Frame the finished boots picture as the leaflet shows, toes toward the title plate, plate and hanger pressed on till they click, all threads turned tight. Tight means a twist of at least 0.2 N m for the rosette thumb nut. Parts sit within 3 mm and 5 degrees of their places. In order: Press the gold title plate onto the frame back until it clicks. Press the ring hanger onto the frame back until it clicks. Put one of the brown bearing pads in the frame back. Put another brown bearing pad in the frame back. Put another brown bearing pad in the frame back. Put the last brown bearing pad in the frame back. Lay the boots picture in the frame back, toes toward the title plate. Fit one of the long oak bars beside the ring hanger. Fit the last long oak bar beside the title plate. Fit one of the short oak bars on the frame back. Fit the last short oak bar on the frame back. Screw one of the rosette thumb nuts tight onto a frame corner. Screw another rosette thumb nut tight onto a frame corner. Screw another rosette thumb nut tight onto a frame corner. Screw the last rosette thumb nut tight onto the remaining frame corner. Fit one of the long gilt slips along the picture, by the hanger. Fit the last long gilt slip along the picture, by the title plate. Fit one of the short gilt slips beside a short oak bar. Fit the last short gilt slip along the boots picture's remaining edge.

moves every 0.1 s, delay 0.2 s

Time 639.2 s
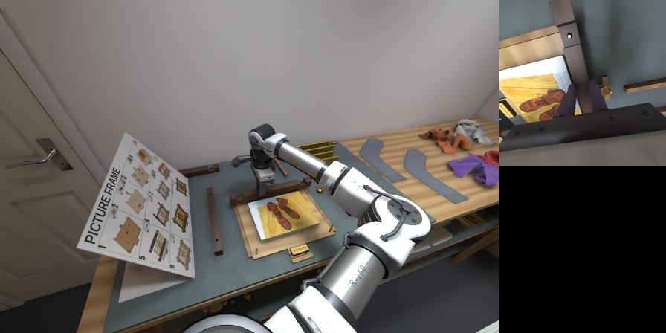C539 R509629371501600501471499596025e565577301

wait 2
R499500500500501500500
R498501499
R498501498500500500500
R499501497500499500500
R499501497500497500500
hold
R499501500499499500500
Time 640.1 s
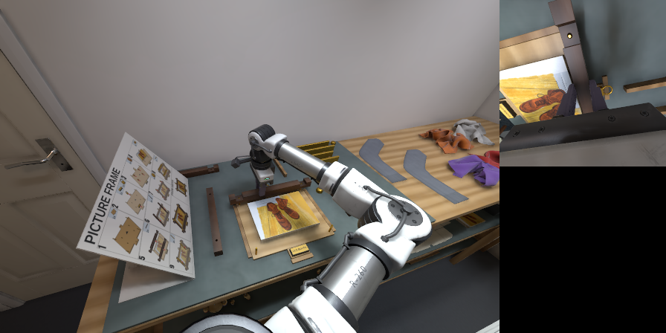C539 R509629371501600502470499596025e566577300

R500501501499500500500
R500501502500501500500
hold
R501502500
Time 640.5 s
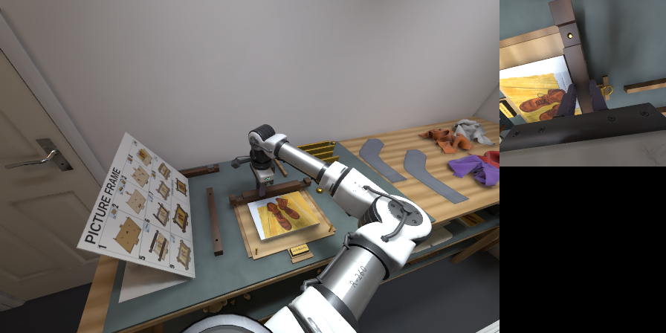C539 R509629371501600501470499595025e566577301

R502502499500499500500
R502502498500498500500
hold
R499500499
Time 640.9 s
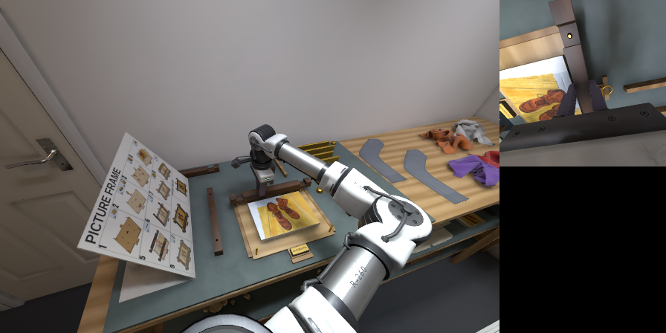C539 R509629371501600502470499595025e566577300

R499500500499500499500
R499501500
R500502500500500499500
hold
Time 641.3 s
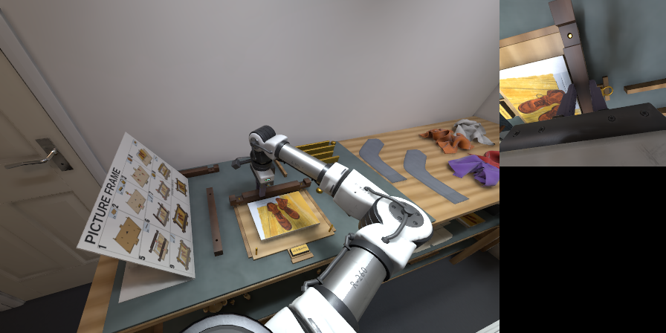C539 R509630371501600501470499595025e566578300

hold
R500500500
R500502500
R500504500
R500505500
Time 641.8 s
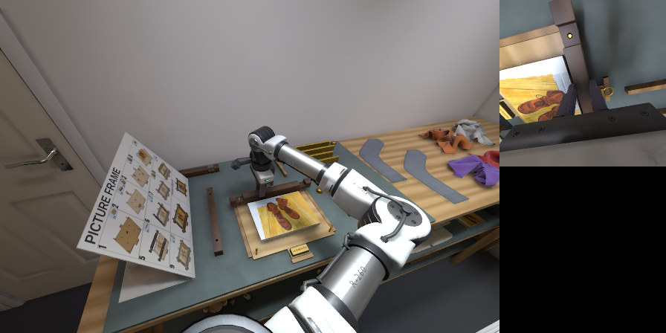C539 R509631371501600501470499595025e566578300

R499505500
R499505500
R499505500
R499504500
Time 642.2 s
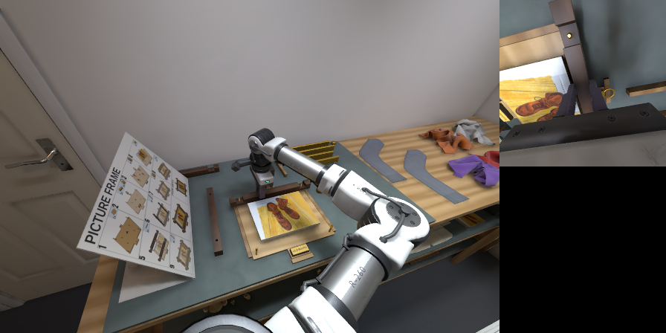C539 R509632371501600501470499595025e566579300

hold
hold
hold
R499500501500500500510
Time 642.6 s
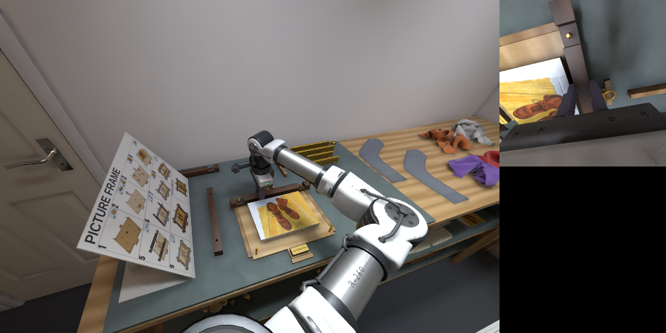C539 R509634371502600501470499595025e566579301

R499500501500500500504
hold
hold
hold
hold
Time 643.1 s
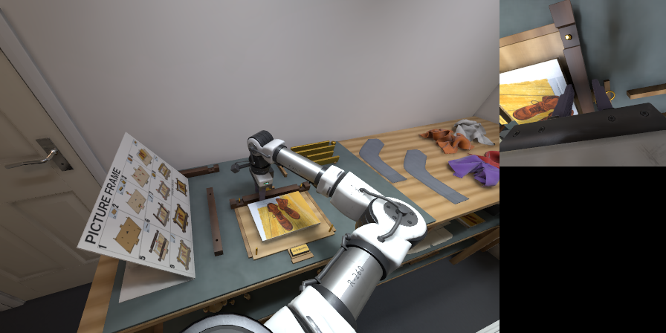C539 R509634371502600501470499595035e565579301

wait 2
R499494501
R496489502500501500519
R488488506500506500500
R480492510500513500500
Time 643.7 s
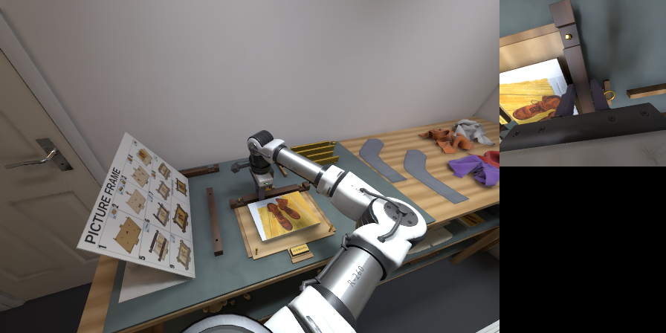C539 R509634371502600501470499595029e565579301

R477496512500524500500
R477498512500534500500
R475498512500539500500
R472498513501540500500
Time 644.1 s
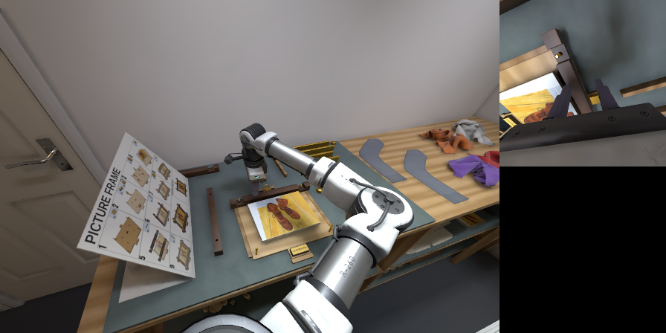C539 R502630375502600501488499599048e560577307

R469499515501540500500
R468499516501540500500
R467499516500539500500
R466499517501539500500
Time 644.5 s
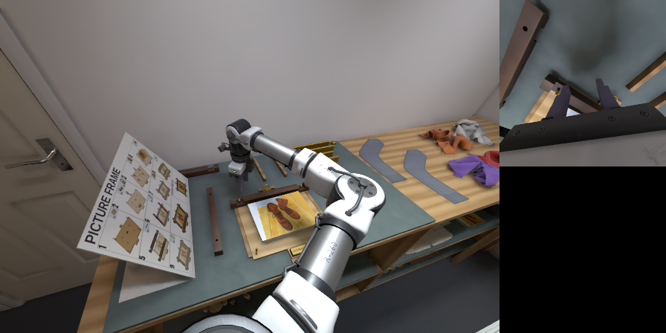C539 R490629380502600500544499590048e552575315

R466500517501540500500e470503519
R467500516501540500500
R467500516501540500500
R466498517501540500500
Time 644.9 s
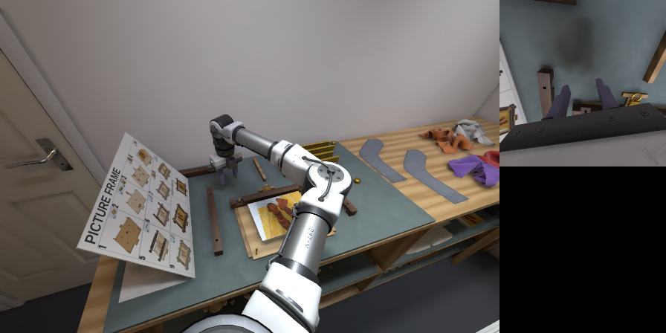C539 R476629387501600499586499552048e539575324

R466499517501540500500
R467499517501540500500
R467500516501540499500
R466499516501540499500
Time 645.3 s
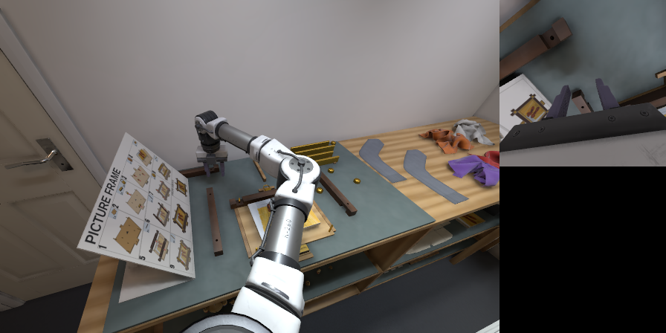C539 R462628394500600499600500496048e525575330

R466499517501539500500
R467499517502539500500
R467499517502540500500
R467499516501539499500
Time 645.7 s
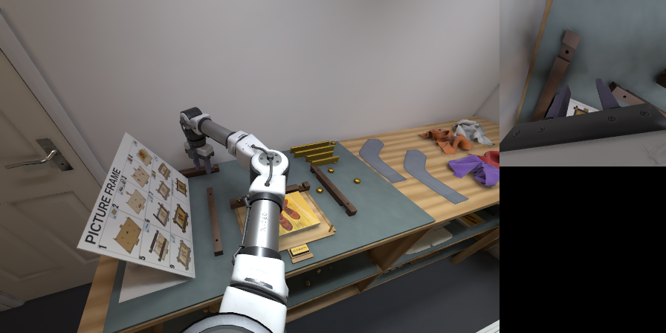C539 R448628401500600499582499443048e508574335

R473499513501532499500
R480500509501523500500
R491499506501512500500
R497500502
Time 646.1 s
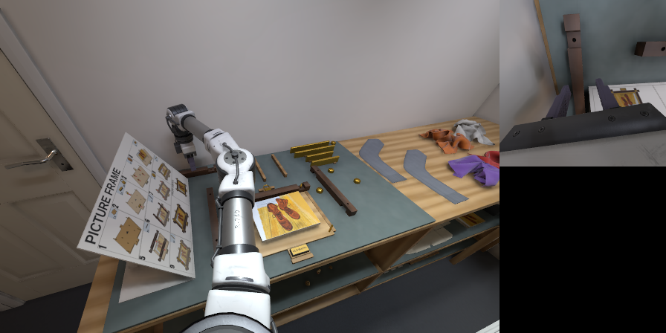C539 R435628407500600499541499409048e489574336

hold
R500500500
hold
hold
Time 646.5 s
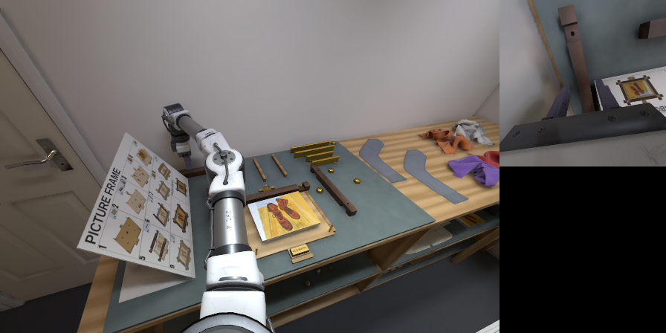C539 R432628409500600500531500405048e485574335

R501505500500501500500
R503511501
R503517501500501500500
R502520501500501501500
R501517500
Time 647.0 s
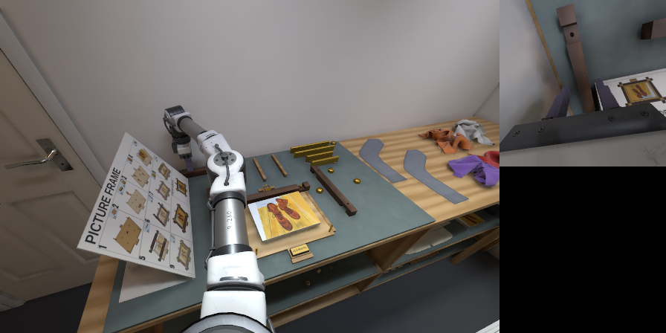C539 R433631409500600500530500405048e485575336

R501512500
hold
R500502500
hold
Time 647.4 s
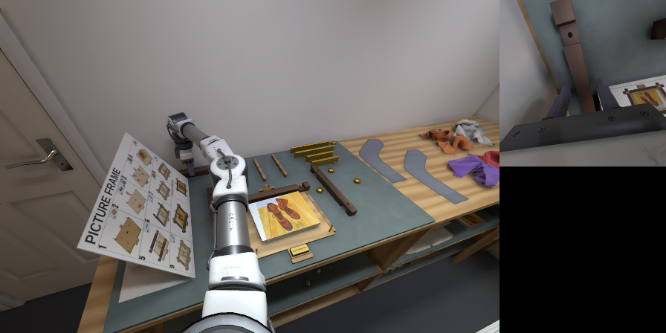C539 R433637409499600500529500404048e486579336

hold
R500500500500500500460
R500500500500500500460
R500500500500500500460
hold
R500500500500500500460
R500500500500500500469
hold
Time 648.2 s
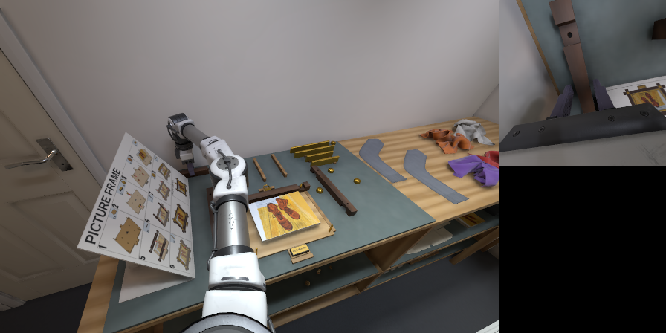C539 R433637409499600500529500404031e487579336

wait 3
R500496501
R502491503
R514486506500502500500
R528485508500504500500
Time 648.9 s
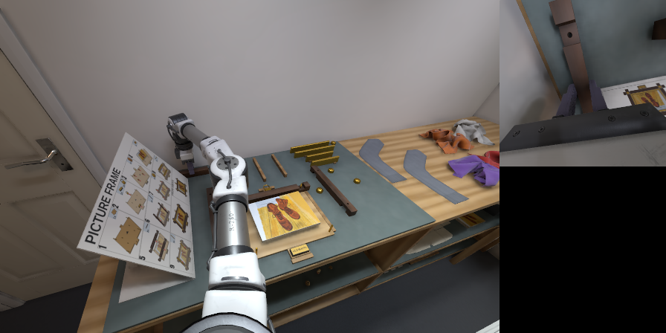C539 R433637409500600500529500404025e486579336

R540485509500506500500
R545487508500506500500
R549488505500506500500
R551488503500506500500
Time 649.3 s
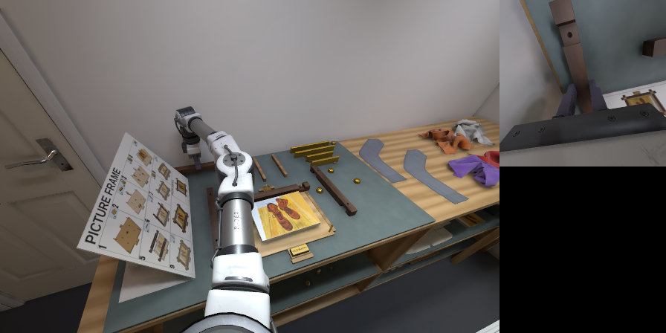C539 R443631412500600500525500403025e492576336

R553487500500506501500
R554487497500507501500
R555488492499507500500
R553489486499506500500
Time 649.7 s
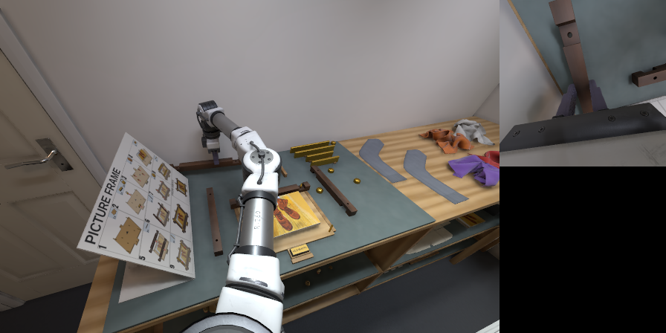C539 R465626414500600501516501401025e509573334

R549492476
R545494466500499500500e557499475
R540495459500497500500
R537496456499496501500
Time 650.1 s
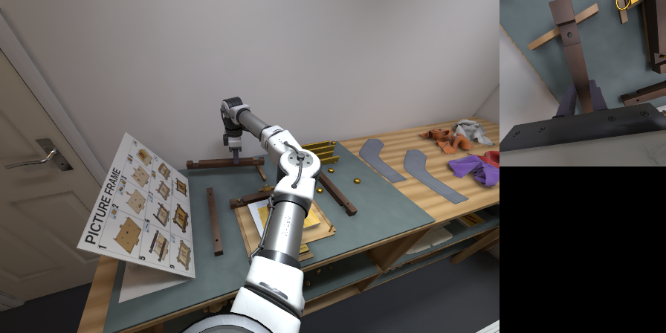C539 R487622408500600500508500400025e529570328

R535497455499496501500
R534498454499496500500
R533498454499496500500
R533498454499496500500
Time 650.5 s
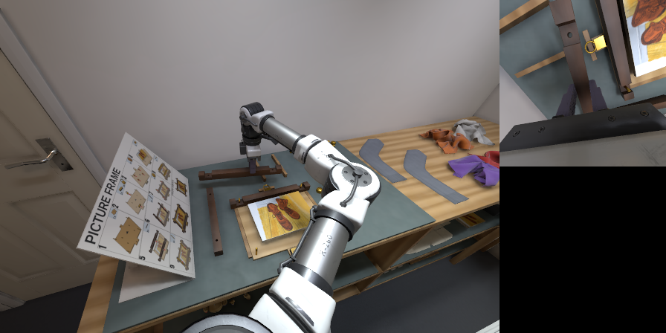C539 R503620390500600501513501401025e552570314

R533498454499496501500
R534498453499496501500e532504453
R534498453499496500500e529505451
R533498454499496500500
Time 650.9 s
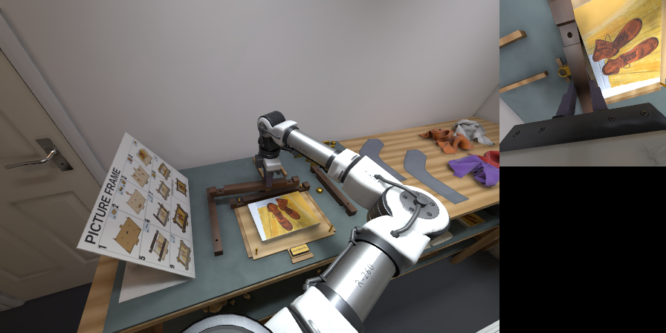C539 R515620373501600501518501402025e568569296

R533498454499496500500
R534498455500496501500
R533500457500496501500
R529502461499496500500
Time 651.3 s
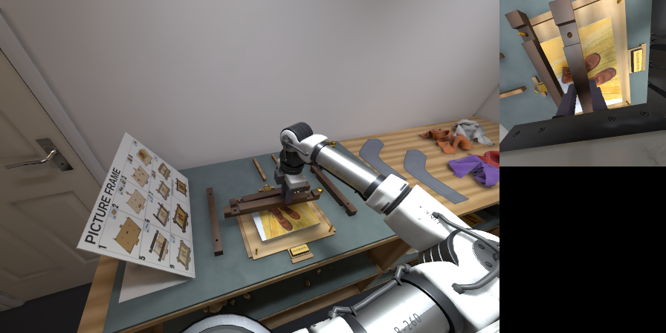C539 R531619351501600500524500403025e579570275

R519506473
R509508487
R503506496
hold
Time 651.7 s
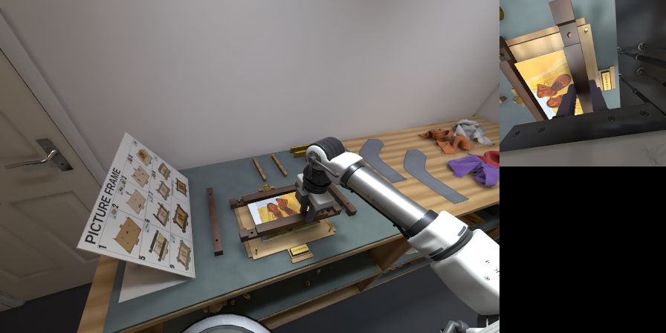C539 R543620336501600500529500404025e583572256

hold
hold
R500500500
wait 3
R500500499
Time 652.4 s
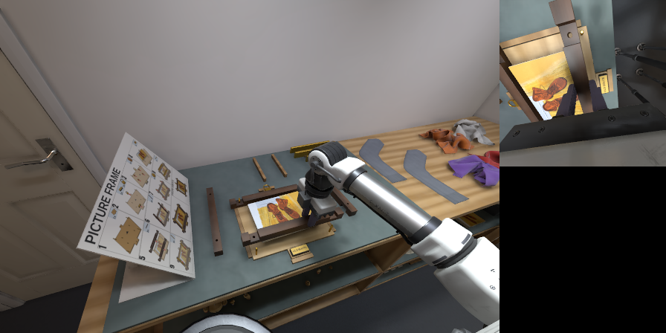C539 R544622335501600500529500404025e583573254

R501501497500500501500
R502502496
R502502496
R502502496
R502502495
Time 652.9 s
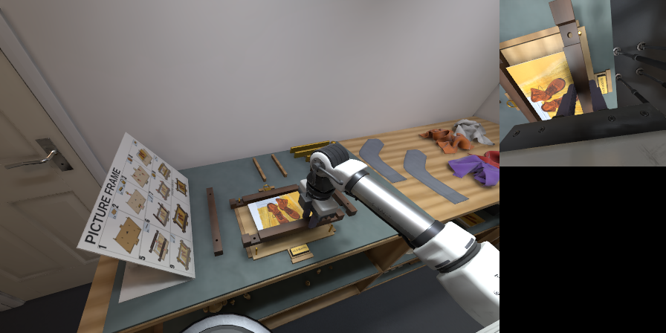C539 R544623334500600500529500404025e584573253

R502502495
R502502495500500501500
R501503496
R501503497
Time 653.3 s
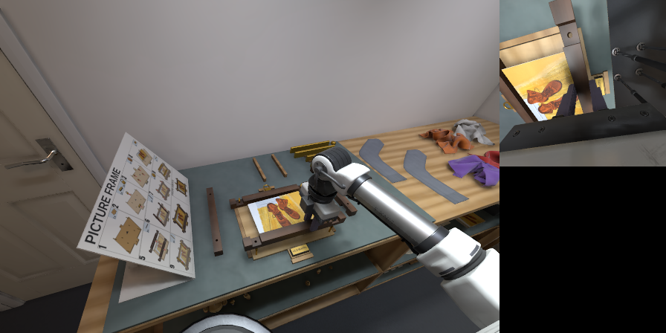C539 R545624332500600500529500404025e584574251

R501504498
R501505499e500507500
R500505500
R500505500
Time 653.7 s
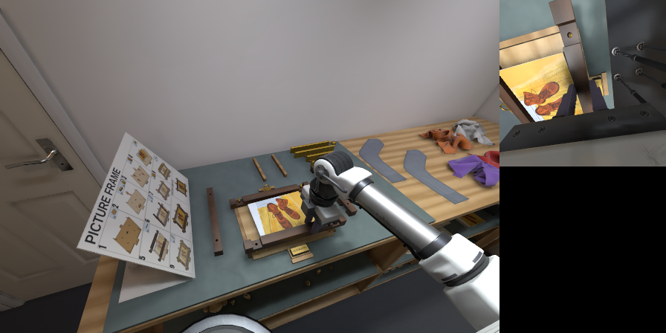C539 R545625331500600500529500404025e584575249

R500504500
hold
R500501500
hold
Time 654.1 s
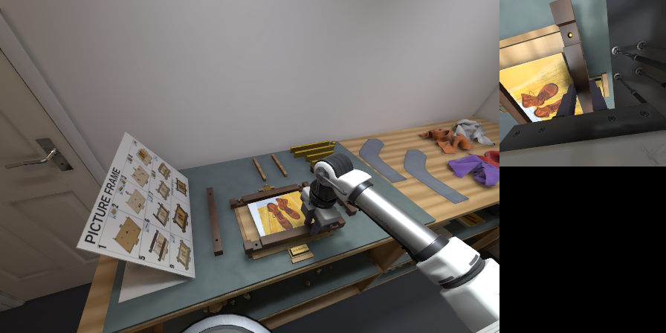C539 R545627331498600500529500404025e584577249

hold
R500500500500499499500
R501501499
R501501499500498498500
hold
R501499500
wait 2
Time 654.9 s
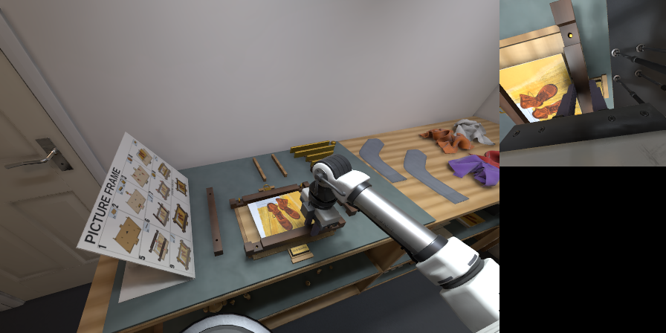C539 R546628330500600500530500405025e584577249

R500499500500501500500
R500499501
R499500501500501500500
R499500501500501500500
R500500501500502500500
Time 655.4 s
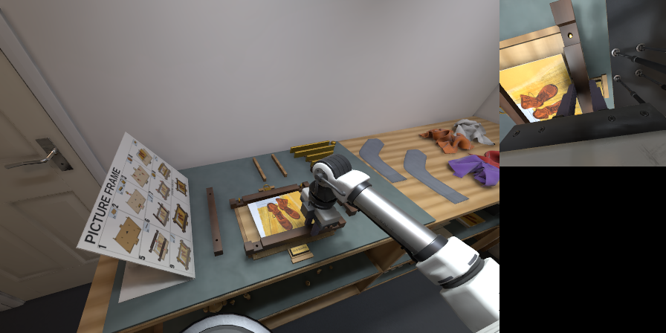C539 R546627330500600500530499404025e584577249

hold
hold
R500499501501501500500
R500500500501500500500
hold
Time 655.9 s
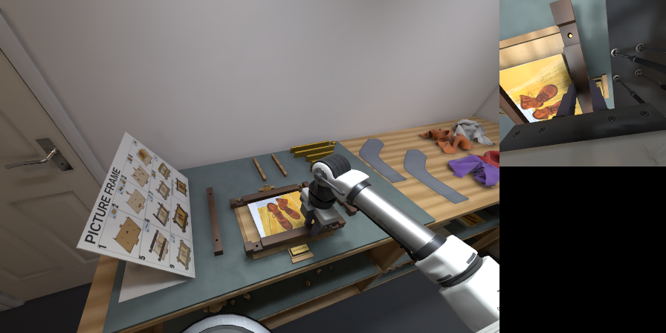C539 R546628331501600499529499404025e584577250

R500501500500500499500
hold
R500501500500500499500
R500501500501500499500
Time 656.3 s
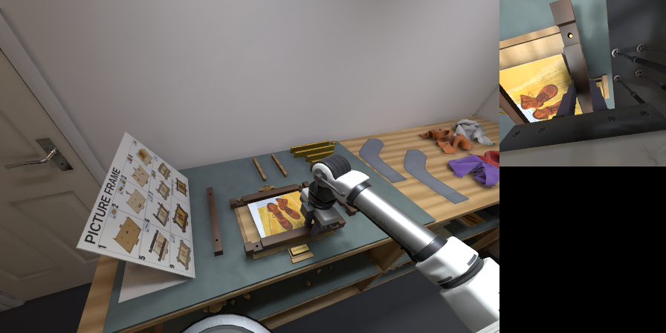C539 R546628330501600500529499404025e584577249

hold
R500500500500500499500
hold
R500500500
